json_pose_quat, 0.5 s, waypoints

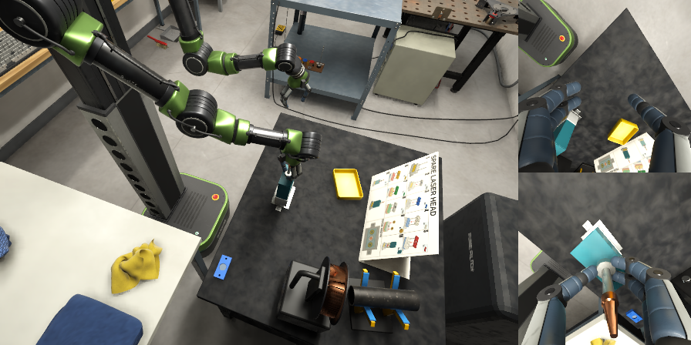R 599 -5 184, 4 -2 -100, 81 -58 5, 17, tips 0 -17 144, 12 17 145, -12 16 145. L 526 317 253, 0 0 -100, 74 67 0, 67, tips 0 43 145, 12 -42 146, -12 -42 146. Base. Camera 660 -607 1054, -16 54 -83, 94 33 4
{"right": {"position": [0.599, -0.005, 0.184], "rotation": [0.020, 0.889, 0.457, 0.015], "gripper": 0.017, "thumb": [0.000, -0.017, 0.144], "index": [0.012, 0.017, 0.145], "middle": [-0.012, 0.016, 0.145]}, "left": {"position": [0.526, 0.317, 0.253], "rotation": [0.000, -0.405, -0.914, 0.000], "gripper": 0.067, "thumb": [0.000, 0.043, 0.145], "index": [0.012, -0.042, 0.146], "middle": [-0.012, -0.042, 0.146]}, "base": [0.000, 0.000, 0.000]}

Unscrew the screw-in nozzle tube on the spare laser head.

{"right": {"position": [0.601, -0.007, 0.184], "rotation": [0.028, 0.419, 0.907, 0.038], "gripper": 0.002, "thumb": [0.000, 0.010, 0.130], "index": [0.012, -0.004, 0.136], "middle": [-0.012, -0.003, 0.137]}, "left": {"position": [0.527, 0.317, 0.253], "gripper": 0.068}}
